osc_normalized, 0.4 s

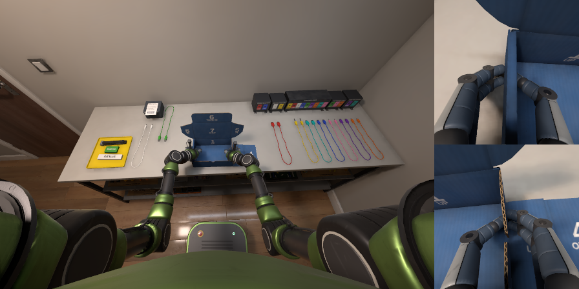R 603 -94 827, 74 1 -68, 2 -100 0, 0, tips 0 -8 144, 12 7 145, -12 7 147. L 606 149 828, 70 -1 -72, -1 -100 1, 6, tips 0 13 144, 12 -10 146, -12 -10 146. Base. Head 0 58. Camera 97 1 1695, 53 0 -85, 0 -100 0

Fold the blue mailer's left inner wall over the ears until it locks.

[0.008, -0.001, 0.009, -0.003, 0.063, 0.000, 1.00, 0.000, 0.000, 0.000, 0.000, 0.000, 0.000, 0.000, 0.000, 0.000, 0.002, -0.003, 0.032, -0.019, 0.030, 0.010, 0.99, 0.000, 0.000, 0.000, 0.000, 0.000, 0.000, 0.000, 0.000, 0.000, 0.000, 0.000, 0.000, 0.000, 0.000]
